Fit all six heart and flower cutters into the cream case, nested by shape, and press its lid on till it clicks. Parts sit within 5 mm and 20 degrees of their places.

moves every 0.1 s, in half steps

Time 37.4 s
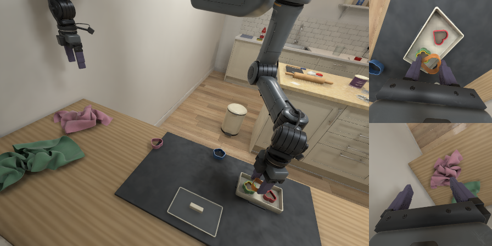C537 R380582450500600500576500435094e407486512 L580627335500600500498500400044e586558423

L574506489500572500500
L569514490500562500500
L550524491500542500500
L526532495500518500500
L508528500
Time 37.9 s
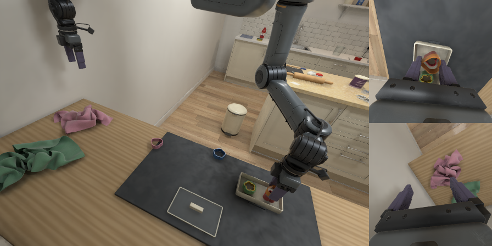C537 R381582450500600500576500435094e407486512 L593633333500600500459500409044e592558417

hold
L500502500
hold
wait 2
L498502499
L498504499
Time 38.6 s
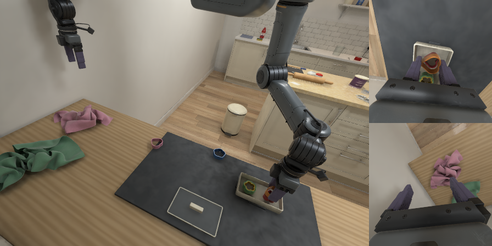C537 R380582450500600500576500435094e407486512 L593634334500600500459500409044e594558417

L500504500e497500503
L500506500
L498506499
L502506501
L502504501
